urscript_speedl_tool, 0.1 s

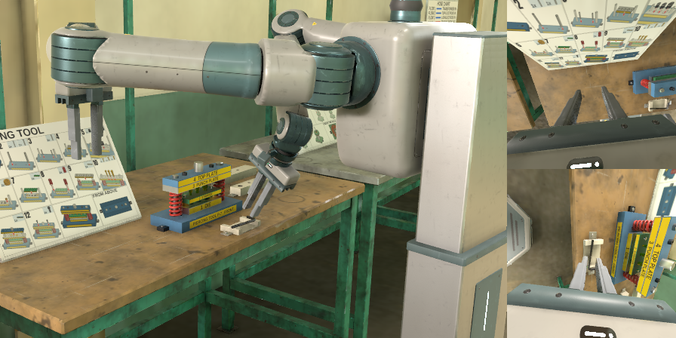R 9 515 1626, -37 87 33, -64 -50 59, 20. L -378 349 1503, 0 100 0, 59 0 81, 49. Base. Camera 579, 1 24 97, 100 -3 0

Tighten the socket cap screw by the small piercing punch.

speedl(in_tool([0.000, 0.000, 0.000, 0.00, 0.00, 0.00]), a=5) # right
rq_move(215) # right
speedl(in_tool([0.000, 0.000, 0.000, 0.00, 0.00, 0.00]), a=5) # left
rq_move(157) # left
set_base([0.000, 0.000, 0.00])
